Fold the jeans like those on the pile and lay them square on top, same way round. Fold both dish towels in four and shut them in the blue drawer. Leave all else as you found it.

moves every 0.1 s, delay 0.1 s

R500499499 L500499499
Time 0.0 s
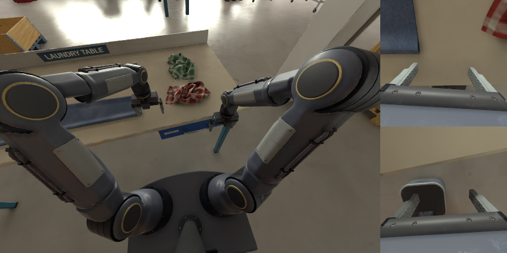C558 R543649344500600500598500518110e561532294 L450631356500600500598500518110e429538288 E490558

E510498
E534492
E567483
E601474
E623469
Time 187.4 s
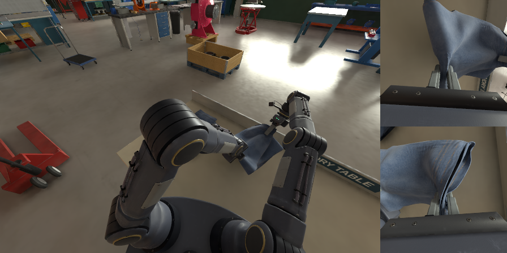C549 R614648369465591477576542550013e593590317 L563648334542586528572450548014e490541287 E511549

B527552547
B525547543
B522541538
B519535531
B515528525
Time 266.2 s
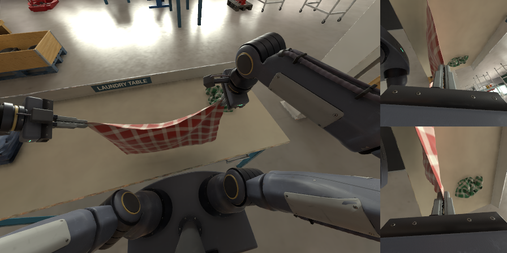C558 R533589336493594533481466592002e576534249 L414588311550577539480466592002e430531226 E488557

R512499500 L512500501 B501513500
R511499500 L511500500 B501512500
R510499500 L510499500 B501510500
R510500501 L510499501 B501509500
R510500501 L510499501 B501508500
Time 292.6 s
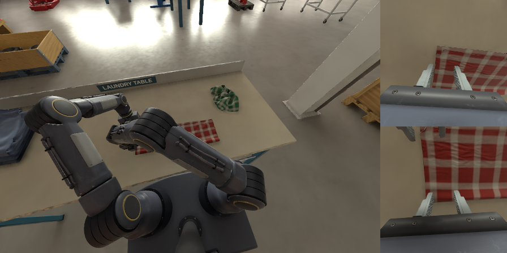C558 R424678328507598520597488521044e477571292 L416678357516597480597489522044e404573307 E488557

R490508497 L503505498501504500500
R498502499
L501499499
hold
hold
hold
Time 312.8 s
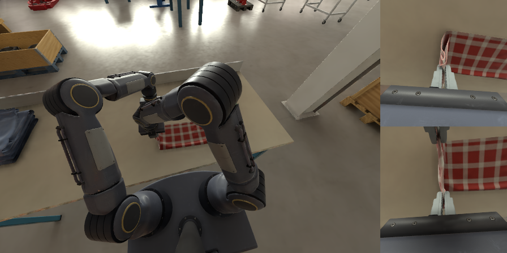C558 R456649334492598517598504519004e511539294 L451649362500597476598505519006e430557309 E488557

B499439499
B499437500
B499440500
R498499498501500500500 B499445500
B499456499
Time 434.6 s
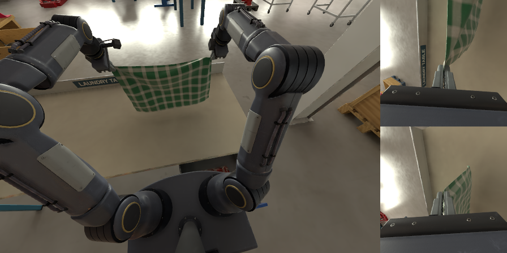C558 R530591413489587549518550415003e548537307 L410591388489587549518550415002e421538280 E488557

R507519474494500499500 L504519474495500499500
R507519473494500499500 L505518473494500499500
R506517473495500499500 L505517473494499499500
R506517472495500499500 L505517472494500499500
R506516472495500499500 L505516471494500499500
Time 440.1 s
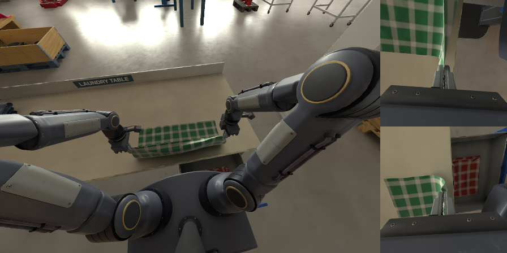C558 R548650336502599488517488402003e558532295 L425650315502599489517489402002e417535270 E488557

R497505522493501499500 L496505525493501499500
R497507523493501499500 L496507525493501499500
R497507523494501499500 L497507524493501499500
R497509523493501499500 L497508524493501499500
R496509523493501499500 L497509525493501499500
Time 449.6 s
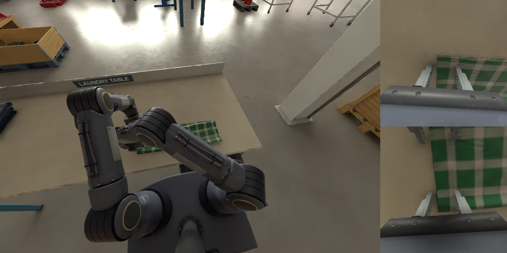C558 R423683331501598519599496514046e477575299 L419684359508597478599495514047e427571318 E488557

R501502500 L501503498
R501503500 L501502499
R501503500 L501502499
R501503500 L501503499
R501503500500500500503
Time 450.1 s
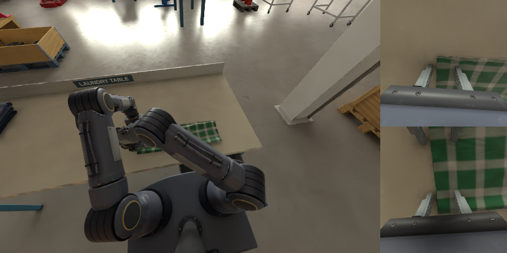C558 R422685332501598519599496514046e477575300 L419685359508597479599496514047e427572318 E488557

R502503500500500500494 L502502499500500500493
R503503500 L503502499
R503502500500500499487 L504502499500500499488
R504502500 L504502499
R505502501501500499488 L503501499500500499495
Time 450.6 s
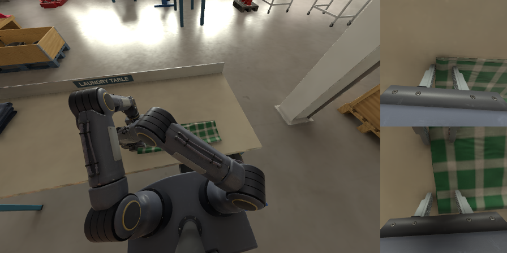C558 R423685332501598519599496514036e477575300 L419685360508597479599495514035e427572318 E488557

R506502500501500499500 L504501499
R505502500500500499495 L504502499500500500496
R505502500500500498500 L504502499
R505502500500500499495 L503501499500500499496
R505502500500500499500 L504501499
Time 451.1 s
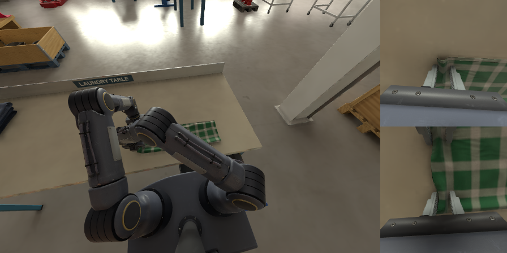C558 R424685332503598519599494514022e477575300 L421685360509597479599494514022e427572318 E488557

R505502500500500499496 L504502499500500499496
R506502499500500498500
R505502499501500498496 L504501499500500499496
R505503499501500498500 L504501499500500498500
R505502500500500498493 L504502499500500498493
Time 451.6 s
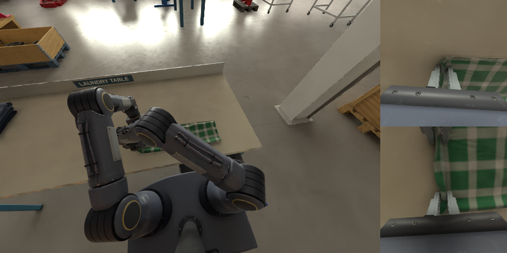C558 R425685332505598520599492514014e477575299 L422685360511597480599492514014e426572318 E488557

R506502500500500497493 L504501499500500498493
L504502499500500498500
R503503499
hold
L502501498
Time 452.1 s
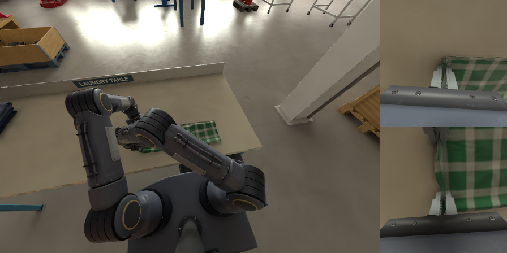C558 R426685333507598520598490514008e477575299 L423685360514597480598489514007e425572318 E488557

R503502499
L502502499
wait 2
R505497499 L504496499
R508491500500500499500 L507490499499500501500
R511482501 L510481500
R512477501 L511476501
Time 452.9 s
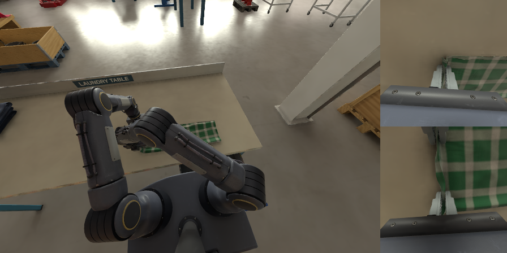C558 R428682332508598520598489514007e479572299 L425682360514597479598489514007e427569316 E488557

R513474500500499501500 L512473501500500502500
R514474500 L513474501
R515474501500499502500 L514475501499499502500
R515476502500500502500 L514476501499499502500
R516477502500500502500 L516476501500499502500
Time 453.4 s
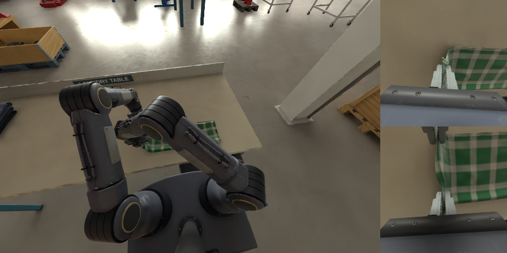C558 R435669333505598520598491516006e487560298 L430670361511597478599492515007e432562313 E488557

R517478502499499502500 L517477501500499503500
R519478502499499503500 L518478502499499503500
R520479502499499504500 L519479503499499504500
R520480502500499503500 L519481502499499504500
R521481502500499503500 L520481502500499504500
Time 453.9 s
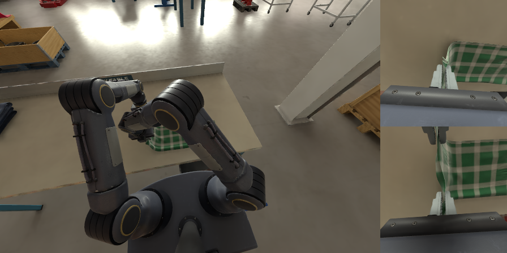C558 R444659335500598519599497517006e499549299 L439658362506597478599498517007e439557310 E488557

R523483503499499503500 L522483502500499503500
R524485503499499503500 L523484502499499503500
R524487502499499503500 L524487502499499503500
R524488502500500503500 L523488502499499503500
R520491502500500503500 L520491502
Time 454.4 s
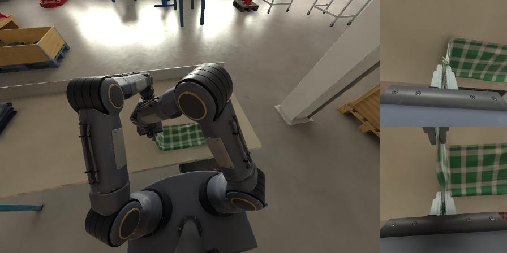C558 R455651336494598518598502519006e512541299 L450651363501597477598503519007e447555309 E488557

R515494501 L514494501500500502500
R508497500 L507498500
hold
L500499499
hold
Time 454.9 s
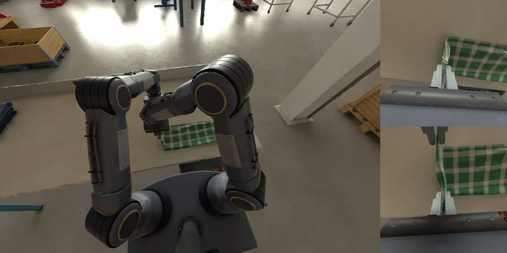C558 R460649337492598518598504519006e516539299 L454649364499597476598506519007e449555309 E488557

L501499499
hold
R500500499
hold
hold
R500499499
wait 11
B500492496
B500478487
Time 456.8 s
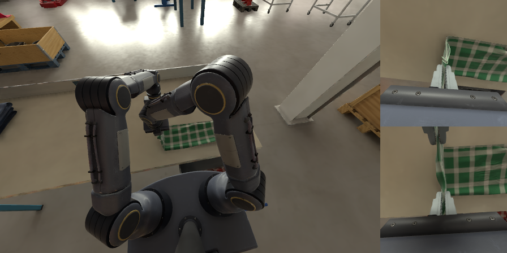C558 R460649337493598518598504519006e517539299 L455649364499597476598506519007e450555309 E488557

R503499500500499501500 B500462478
B499450471
B499443468
B499443468
B499451472
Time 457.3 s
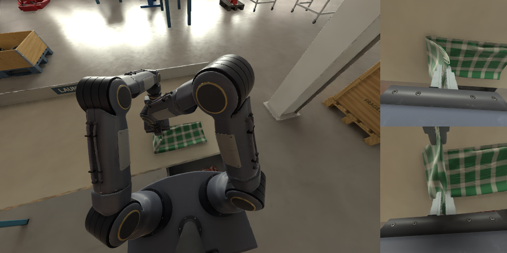C558 R460649337492598518598505520006e519539300 L455649364499597476598506519007e453555310 E488557

R498500498 B499464478
B500481487
hold
hold
hold
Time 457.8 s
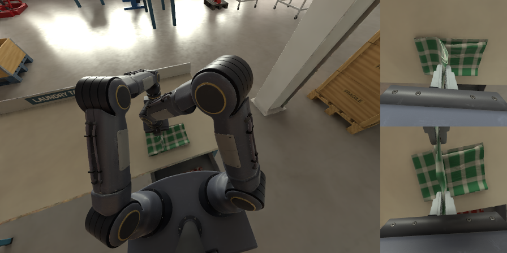C558 R459649337492598518598505520006e515539299 L454649364499597476598506519007e448555309 E488557

hold
hold
hold
hold
hold
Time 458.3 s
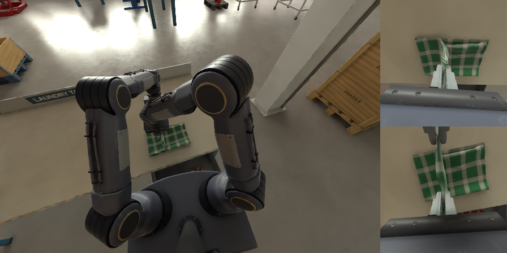C558 R460649337492598518598505520006e516539299 L455649364499597476598506519007e449555309 E488557

hold
R501500499 L501499499
R505501500500500502500 L505501500500500502500
R511502501499499504500 L509503501500499504500
R517504503499498506500 L515505502500498506500
R520507504498498508500 L517507503499498508500
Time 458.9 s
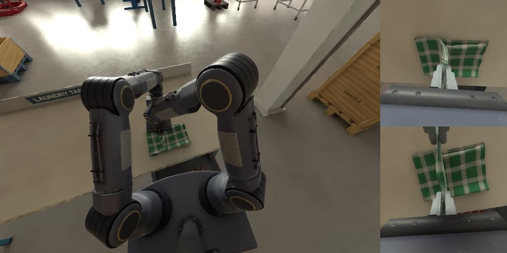C558 R464650338487598517597509521006e520538301 L458650365495597476597510520007e453556310 E488557

R520509504498498509500 L518509504499498508500
R520510504498498509500 L517511504500497508500
R518511503498498508500 L516512503500498508500
R516512503498498507500 L515513502499498508500
R516515503498498507500 L514515502499498507500
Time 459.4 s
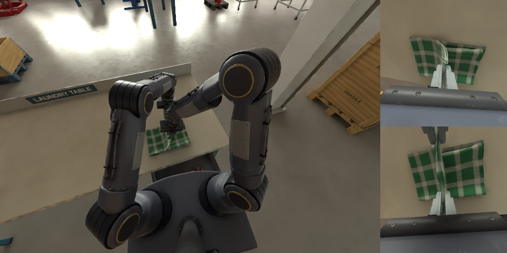C558 R473656340472595512594524524006e532539309 L466656367482595474594525524007e464564314 E488557

R516516503498498507500 L513516502499498507500
R515518502498498507500 L513517502499499507500
R514518503499498507500 L512518502499499507500
R513519502499499507500 L511519502499499507500
R512519502498499507500 L511519502499499507500
